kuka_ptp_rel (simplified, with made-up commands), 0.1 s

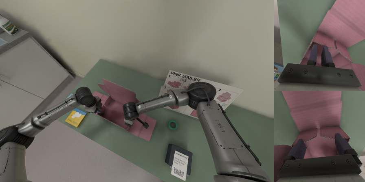R joints 76 12 -107 112 69 -78 39, 352 31 86, 0 0 -100, -91 42 0, 87. L joints 43 55 -60 116 73 -93 -42, 406 261 104, -14 -9 -99, 98 -13 -13, 16. Torso joints 362. Base. Head 0 62. Camera 226 0 713, 47 0 -88, 0 -100 0

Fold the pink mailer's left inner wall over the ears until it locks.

R: GRIP(87.7)
L: PTP_REL {A1 0.49, A2 -0.75, A3 1.33, A4 -5.85, A5 3.38, A6 -0.46, A7 1.46}
L: GRIP(9.3)
